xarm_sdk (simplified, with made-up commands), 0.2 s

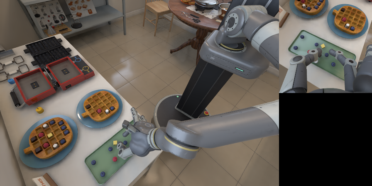R 692 -148 79, 15 -61 -78, -97 -25 0, 22, tips 0 -24 176, 30 125 157, 0 21 178, -30 125 157. Camera 823 -2 635, -51 -34 -79, -60 80 5
arm.set_servo_cartesian([691.5, -147.7, 78.6, 179.7, -38.9, -75.5])
arm.set_gripper_position(121)
arm.move_thumb(0.0, -23.7, 175.8)
arm.move_index(30.3, 124.5, 156.9)
arm.move_middle(0.0, 21.4, 177.9)
arm.move_ring(-30.3, 124.9, 156.7)

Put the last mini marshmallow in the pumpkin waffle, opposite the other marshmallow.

arm.set_servo_cartesian([710.7, -117.1, 68.2, 180.0, -37.2, -80.2])
arm.set_gripper_position(122)
arm.move_thumb(0.0, -23.8, 175.3)
arm.move_ring(-30.3, 124.4, 156.4)
